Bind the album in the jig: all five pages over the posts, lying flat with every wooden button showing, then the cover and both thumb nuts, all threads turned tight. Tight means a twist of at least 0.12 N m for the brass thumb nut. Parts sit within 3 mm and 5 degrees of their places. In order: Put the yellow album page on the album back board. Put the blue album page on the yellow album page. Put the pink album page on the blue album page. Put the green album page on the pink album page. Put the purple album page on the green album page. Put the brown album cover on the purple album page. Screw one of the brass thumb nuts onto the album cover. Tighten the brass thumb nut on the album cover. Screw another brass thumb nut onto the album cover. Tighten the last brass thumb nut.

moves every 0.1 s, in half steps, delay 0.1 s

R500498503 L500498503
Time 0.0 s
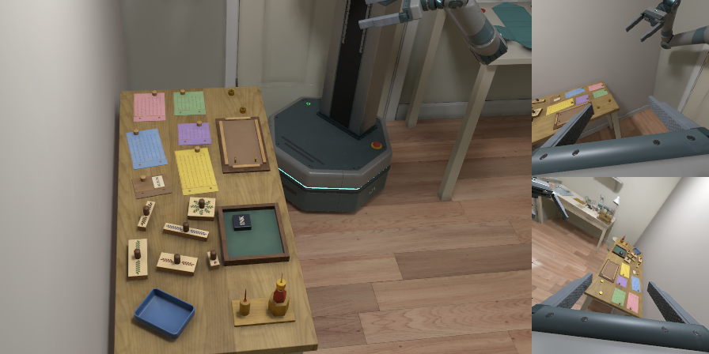C544 R490725743507548413409466475128e443750847 L589751693411540523523495597128e699784710

B500501500
B501504498
B503509496
B505514494
B506519493
B508524491
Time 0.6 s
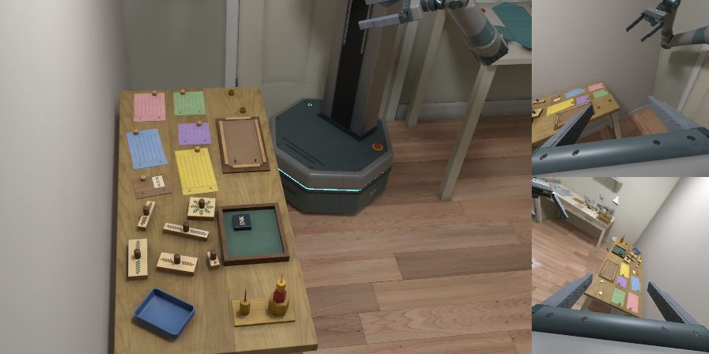C544 R490725742506548413409466475128e445750846 L589751690412540524524495597128e699784706

B509528490
B510532488
B512536486
B514540484
B515544483
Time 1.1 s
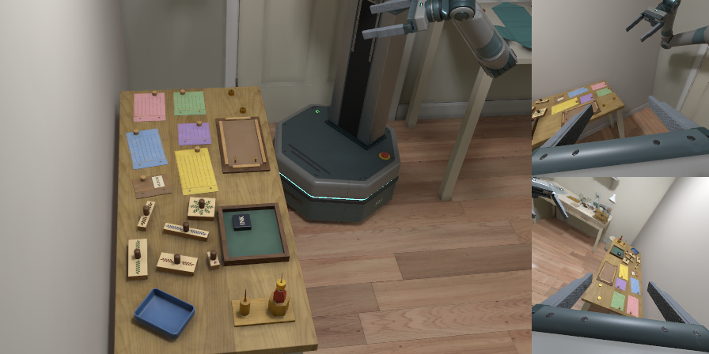C544 R495725732502548412408466479128e453750838 L591751677413540527527495596128e701784688

B516548482
B517552480
B518555478
B519558477
B521561476
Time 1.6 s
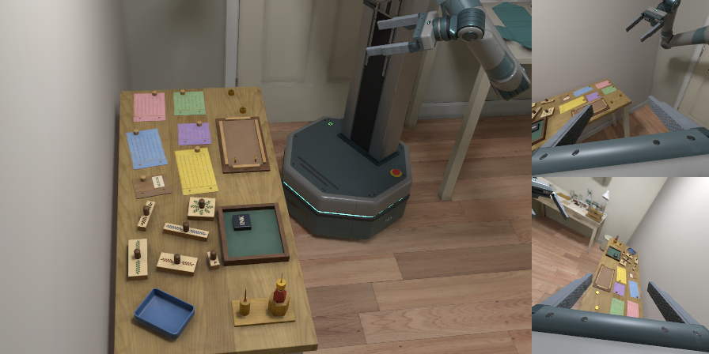C544 R500725716496548413407466485128e466750825 L593751654415540533534495594128e704784658

B522564476
B523566475
B523568474
B524570472
B525572472
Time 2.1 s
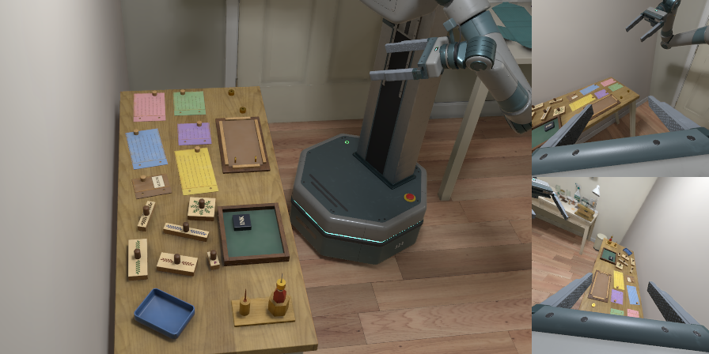C544 R506725694489548413406466493128e481750805 L593751624418540540542495591128e703784619

B525573471
B525574471
B526575471
B526576471
B526576470
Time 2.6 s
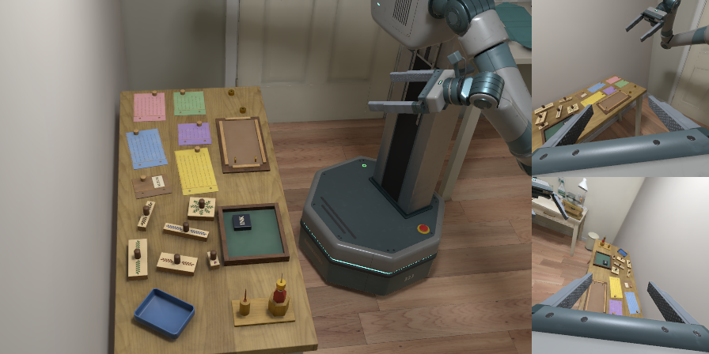C544 R510725668480548415406466503128e497750782 L589751590423540549551495586128e699784573

B526576470
B526575471
B526574471
B525573471
B525573472
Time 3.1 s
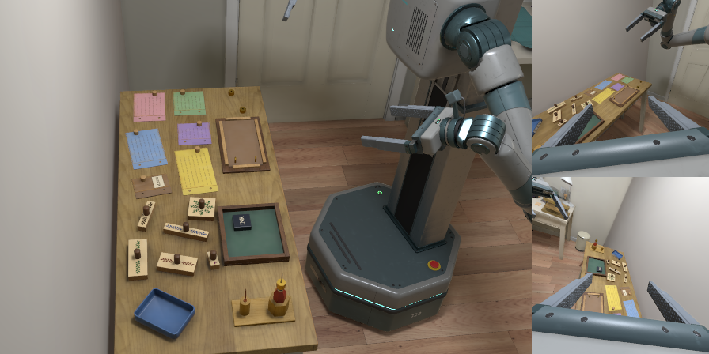C544 R512725642471548417407466513128e511750756 L582751556428540557560495580128e689784528

B524571473
B524569473
B523567474
B522565475
B521562476
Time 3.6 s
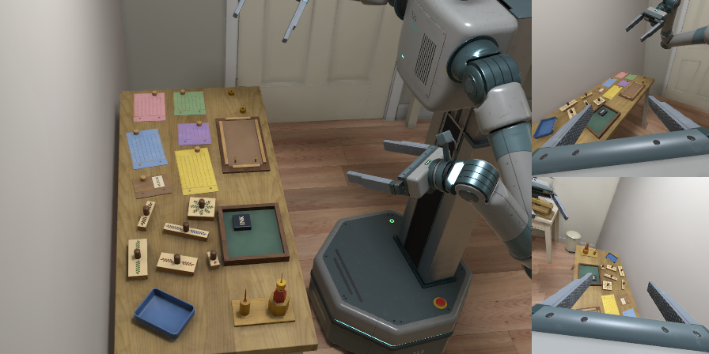C544 R511725617463548421409466522128e521750731 L573751524434540563567495574128e676784486

B520559477
B519556478
B517552479
B516549481
B515546483
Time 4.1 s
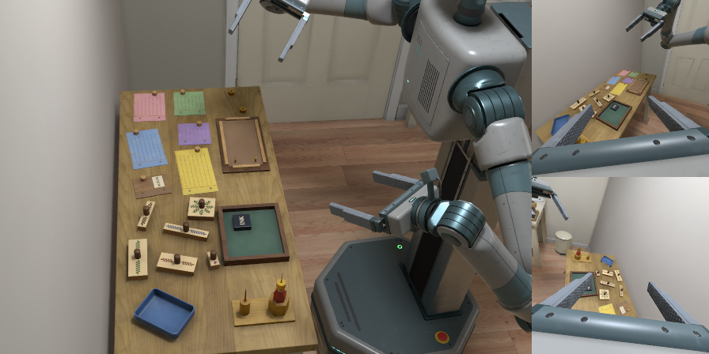C544 R508725597457548424411466529128e528750710 L562751499439540569573495568128e662784453

B514542484
B513537485
B511533487
B510529489
B508525490
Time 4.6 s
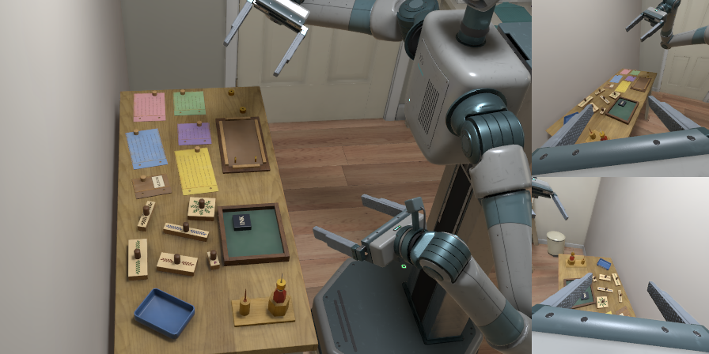C544 R505725582452548427412466534128e531750694 L554751483443540572577495564128e651784430

B506520492
B504516494
B503511496
B502506498
hold
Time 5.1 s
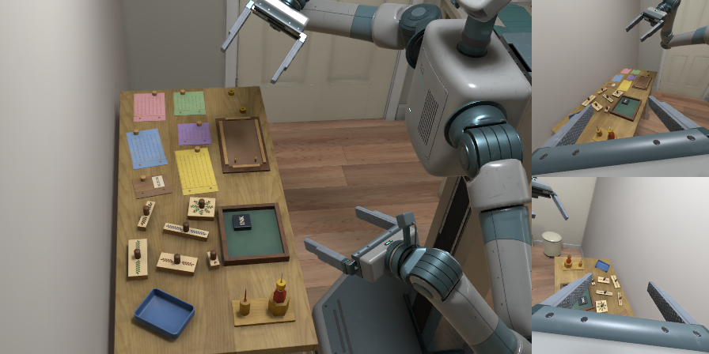C544 R504725576450548428413466537128e533750687 L550751475445540573579495562128e646784420

hold
hold
hold
hold
hold
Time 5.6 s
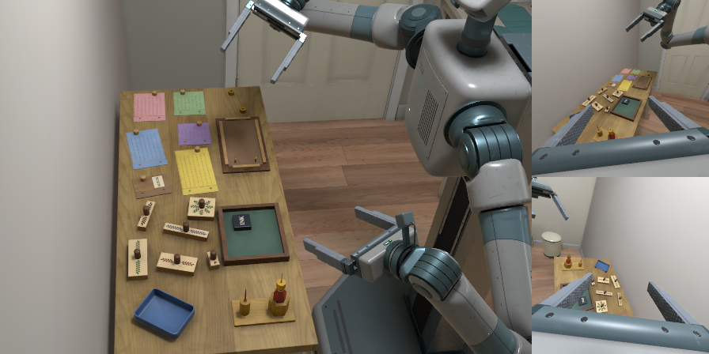C544 R504725576450548428413466537128e532750687 L549751475445540573579495562128e646784419

hold
hold
R497512510500504497460
R490528517501510496460
R476556532501518491460
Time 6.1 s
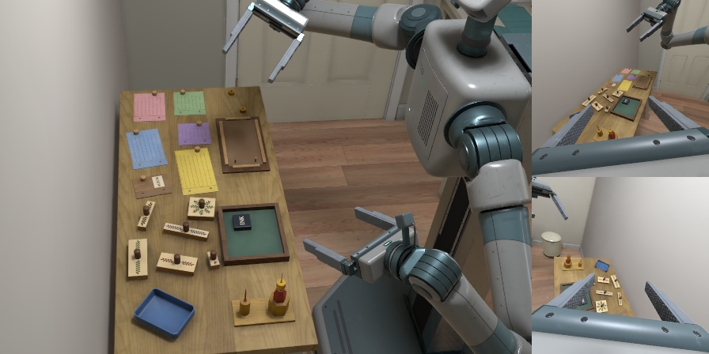C544 R503726576450549428414467538101e532750687 L549751475445540573579495562128e646784419

R467578545502526487460
R459600556503532482460
R454612563504536481477
R453618565505538479500
R453618565505540479500
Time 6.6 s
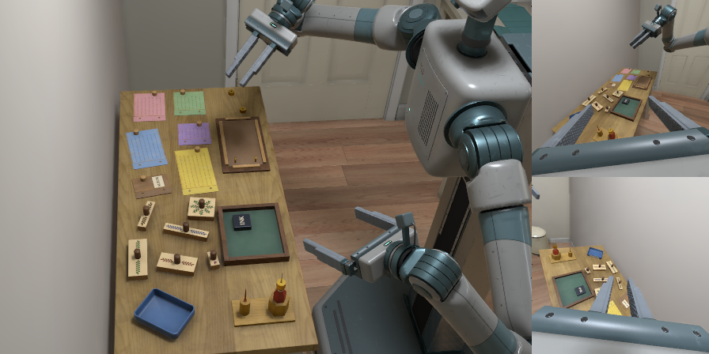C544 R495744586443556440419475554032e539758692 L549751475445540573579495562128e646784419

R454618563505538479500
R456620564504538481500
R456620564501536481500
R457620563500534483500
R458620561497532483500
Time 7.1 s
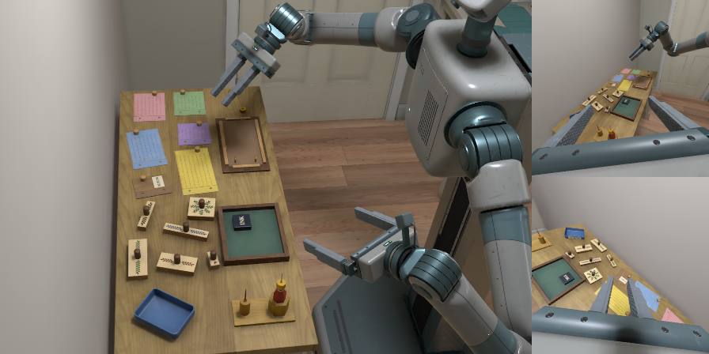C544 R485769598438566458433484573032e548768696 L549751475445540573579495562128e646784419

R459620559496530485500
R459618559496530485500
R459618559496530485500
R459618559496532485500
R461620556496532485500e526536492
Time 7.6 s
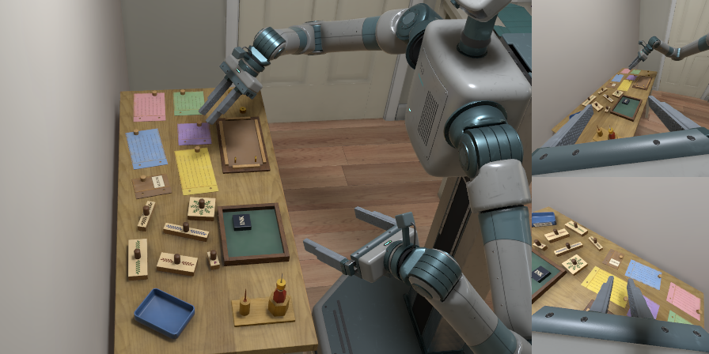C544 R476794610438572469449493586032e558778698 L549751475445540573579495562128e646784419

R466618550498530486500
R473610540498526486500
R484592528498522489500
R493566517499516492500
R499538509
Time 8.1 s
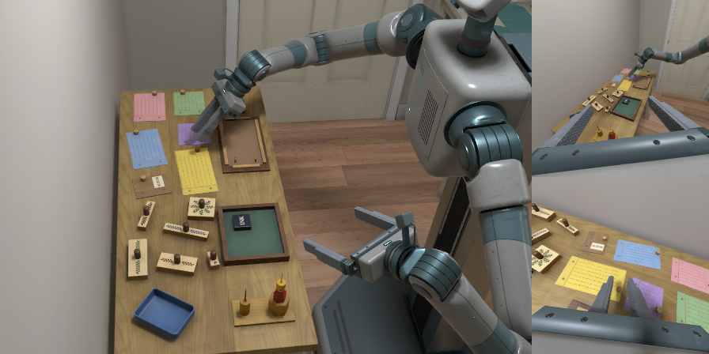C544 R469817619441578479466499594032e562785695 L549751475445540573579495562128e646784419

hold
R502504501500502500500
hold
hold
hold
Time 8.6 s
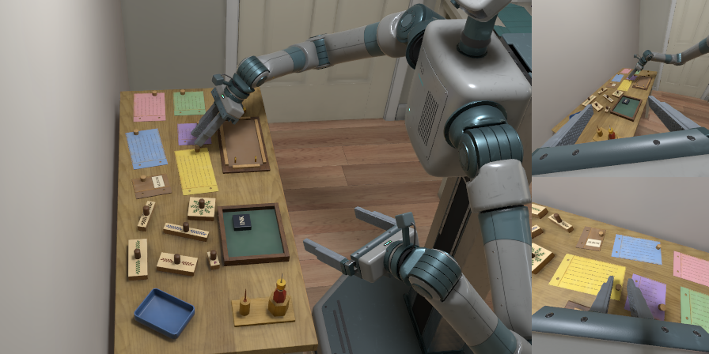C544 R469821619442579481469500595032e563787694 L549751475445540573579495562128e646784419

hold
hold
R503496502
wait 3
R497514500
R494528498
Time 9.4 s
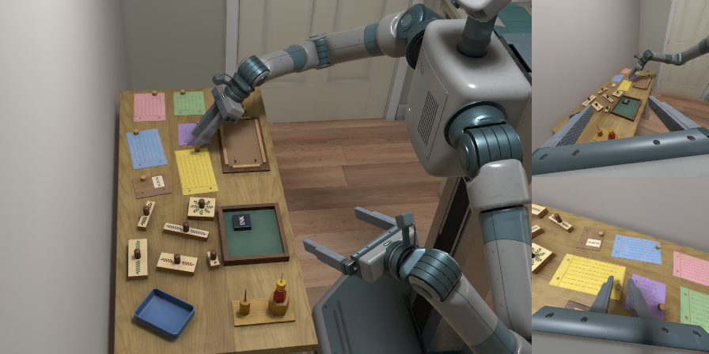C544 R469820619442579481469500595032e563787694 L549751475445540573579495562128e646784419

R492542497
R497542498
R498532499
R503518500
hold
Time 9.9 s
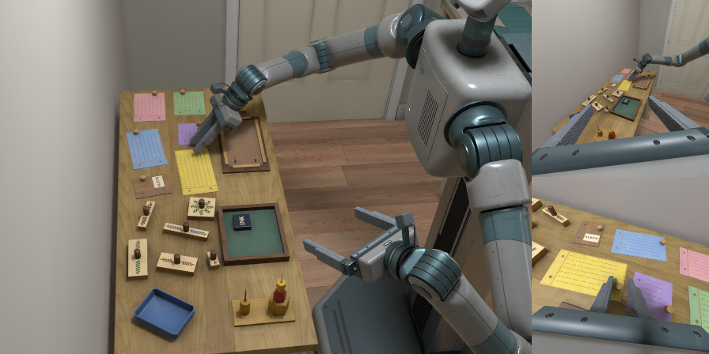C544 R468828619442579481469500595032e565790693 L549751475445540573579495562128e646784419

hold
R502500501
R502500501500500500495
hold
R502498501500500500495
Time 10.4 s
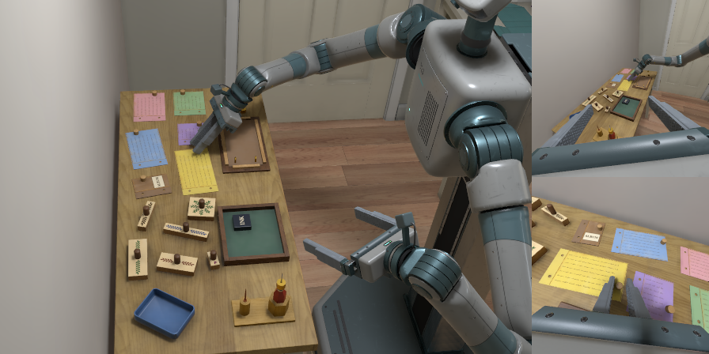C544 R468829619442579481469500595027e565791692 L549751475445540573579495562128e646784419

hold
R502498501500500500495
hold
R502498501500500500495
hold
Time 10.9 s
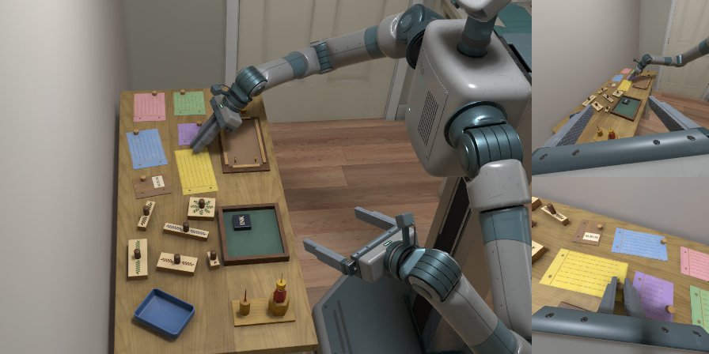C544 R468829619442579481469500595015e565791692 L549751475445540573579495562128e646784419

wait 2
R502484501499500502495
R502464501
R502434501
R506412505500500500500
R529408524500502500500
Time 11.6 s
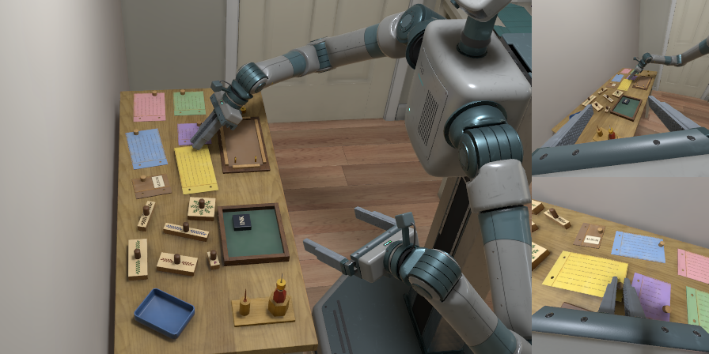C544 R468824619441579481469500595015e564789693 L549751475445540573579495562128e646784419

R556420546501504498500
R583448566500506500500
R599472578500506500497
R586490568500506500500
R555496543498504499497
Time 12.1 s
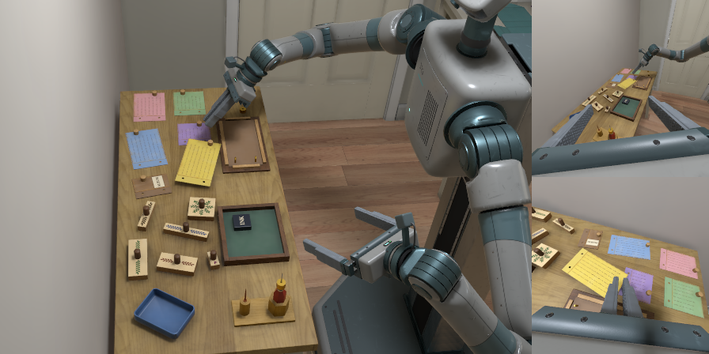C544 R479810628441579483472500596004e570781704 L549751475445540573579495562128e646784419

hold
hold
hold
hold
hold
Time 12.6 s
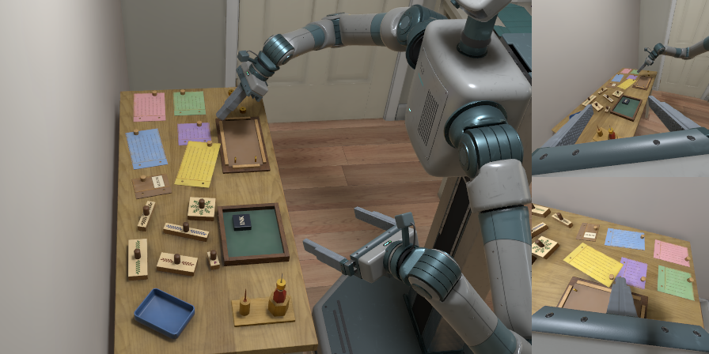C544 R486810633441579483474501597000e576777710 L549751475445540573579495562128e646784419

R493502490501502498532
R481510479501504496500
R465524460503506492500
R454536451503508490500
R462544457504506491500
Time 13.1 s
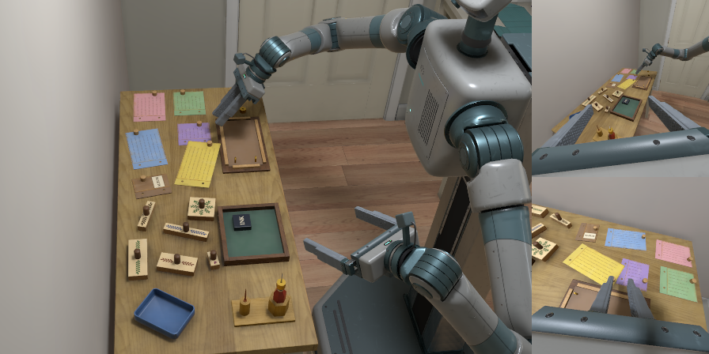C544 R482812629443581485476500597032e569783702 L549751475445540573579495562128e646784419

R477544473503506492500
R493532490
hold
hold
hold
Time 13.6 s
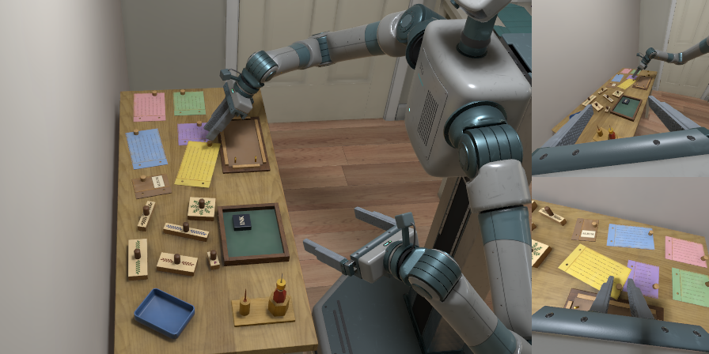C544 R478819625446583489479500598032e565787696 L549751475445540573579495562128e646784419

hold
R497514500
R496528499
R496542499
R497542500
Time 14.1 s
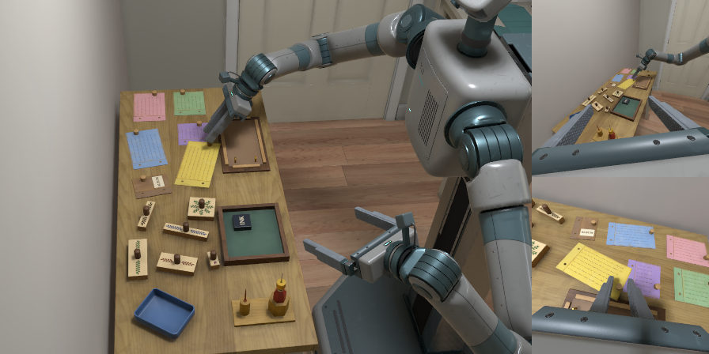C544 R477822624446583489479500598032e566787696 L549751475445540573579495562128e646784419

R500532500
hold
R502506501
hold
R502500501
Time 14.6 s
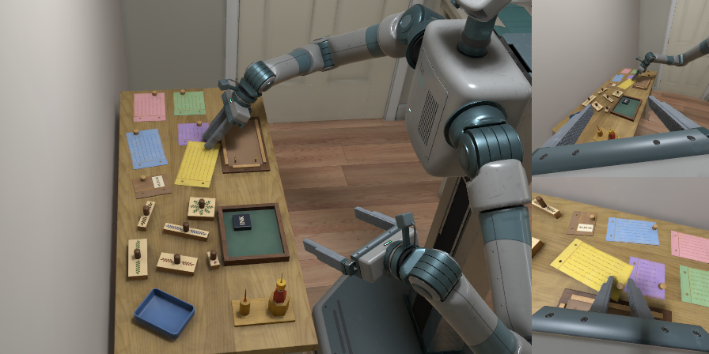C544 R477827624446583489479500598032e567790695 L549751475445540573579495562128e646784419

R502498501500500500495
hold
R502498501500500500495
hold
R502498501499500502495
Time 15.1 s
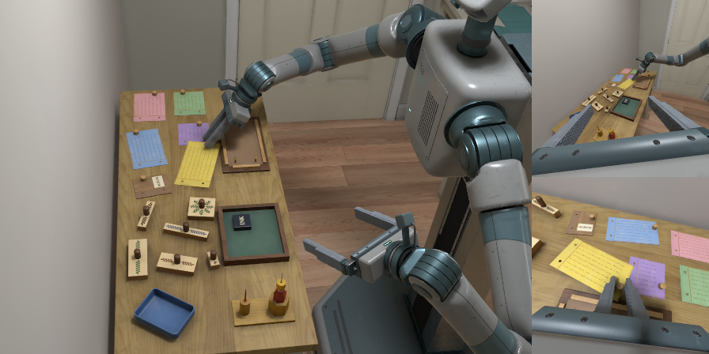C544 R477827624446583489479500598022e567790695 L549751475445540573579495562128e646784419

hold
R502498501500500500495
hold
R502498501500500500495
hold
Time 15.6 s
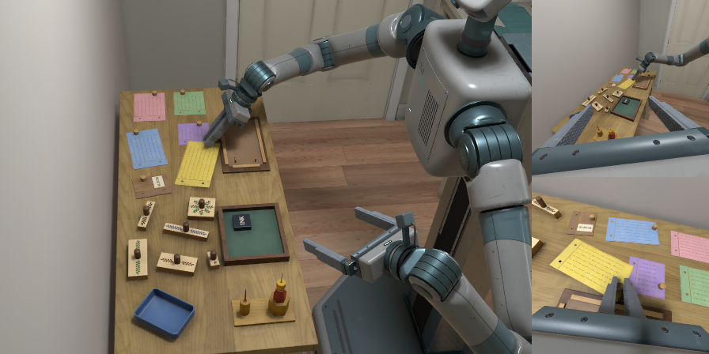C544 R477827624446583489479500598015e567790695 L549751475445540573579495562128e646784419

hold
hold
R502484501
R502464501
R503432502
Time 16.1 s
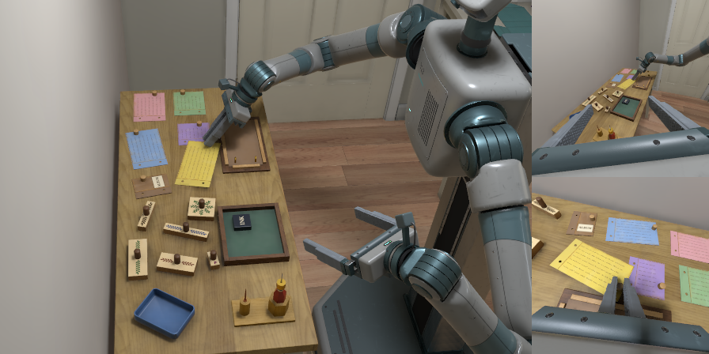C544 R477826624445583488479500598015e567790695 L549751475445540573579495562128e646784419

R508410506500498500500
R531408525499490502500
R559426548499482502500
R584458571498474503500
R597482581496472505500
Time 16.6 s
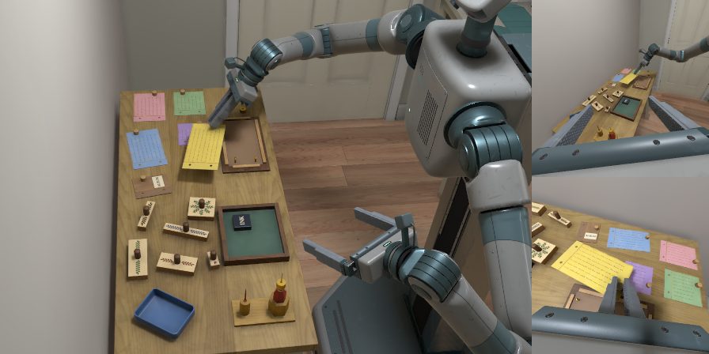C544 R482811629445582485473500596015e567782701 L549751475445540573579495562128e646784419

R599500582498472506500
R593508576499472504500e620356607
R575510557498476503500e591364579
R554508542499482502500e560384554
R531504522
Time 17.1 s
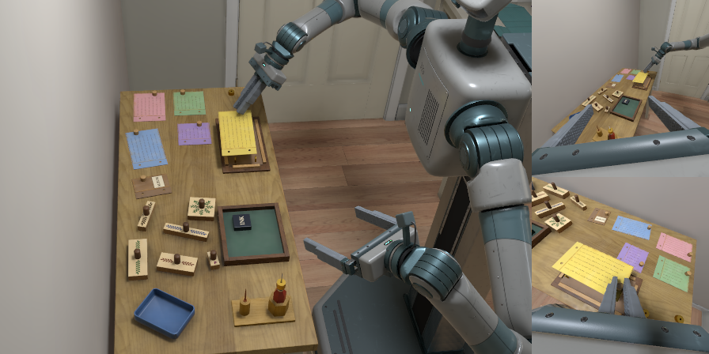C544 R501811645447580473455500589014e593753727 L550751475445540573579495562128e646784420

R516502512
hold
hold
hold
R502512501
R502526501
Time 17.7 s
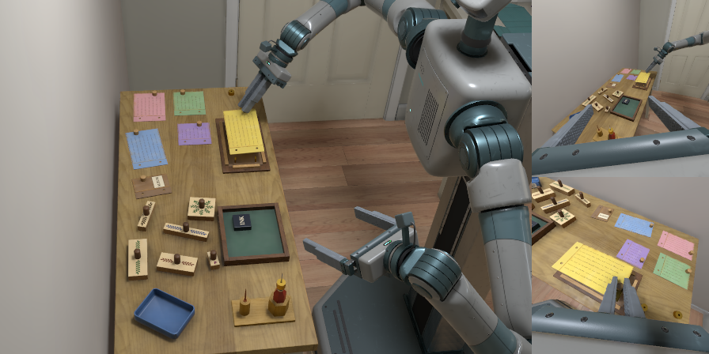C544 R503812646447580472453500588014e595749728 L549751475445540573579495562128e646784419

R501538498500502500500
R501540498
R501536498
R502534501
R502532501
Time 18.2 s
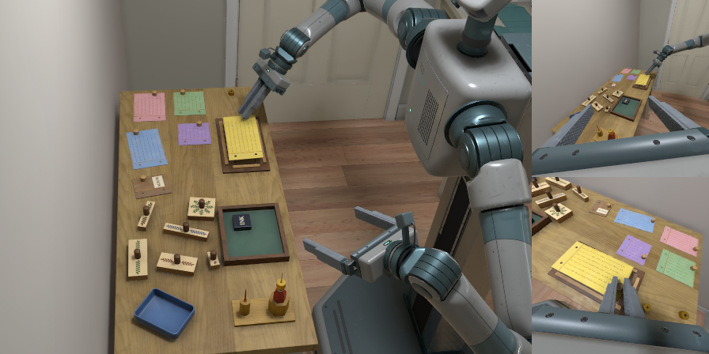C544 R503818646447580472454500589014e596754727 L549751475445540573579495562128e646784419

R503530502
R502528501
R502526501
hold
R502508501
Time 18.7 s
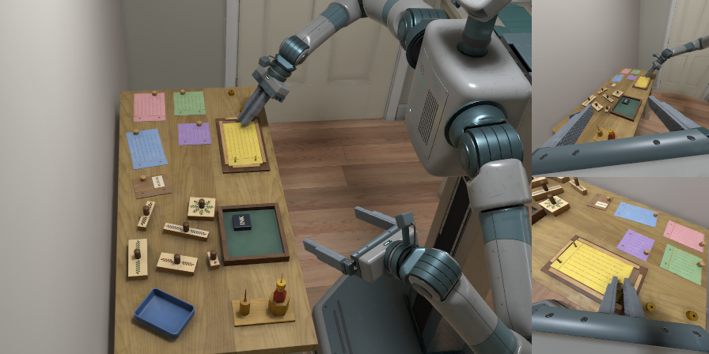C544 R503825647447580472454500589014e596758726 L549751475445540573579495562128e646784419

hold
hold
R502500501500500500515
hold
hold
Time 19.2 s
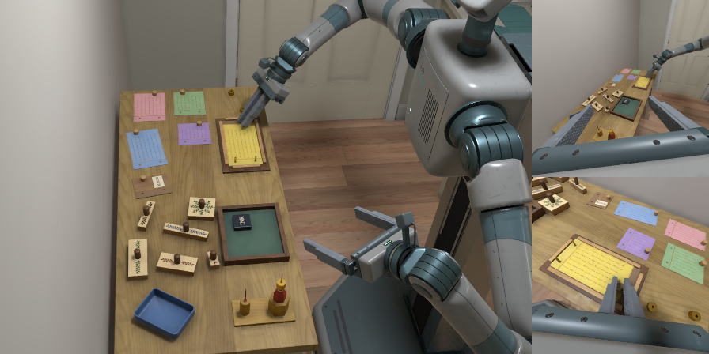C544 R503826647447580472454501589026e597759726 L549751475445540573579495562128e646784419

R503498500
hold
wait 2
R502484501
R497466500500500503503
R484438498500502503500
